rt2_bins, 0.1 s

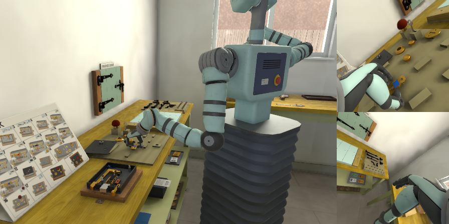R 366 -425 415, 0 0 -100, 100 0 0, 81, tips 13 -10 103, 18 89 104, 3 90 105. L 302 441 3, 10 -10 -99, -74 -67 0, 17, tips 14 -19 91, 14 -60 91, 5 -36 62. Base. Camera -632 953 478, 77 -59 -27, -60 -80 2

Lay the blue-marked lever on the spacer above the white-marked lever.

0 128 128 128 128 128 128 0 128 128 128 128 128 128 128 128 128 128 128 128 128 128 128 225 128 128 128 128 128 128 128 128 128 128 128 128
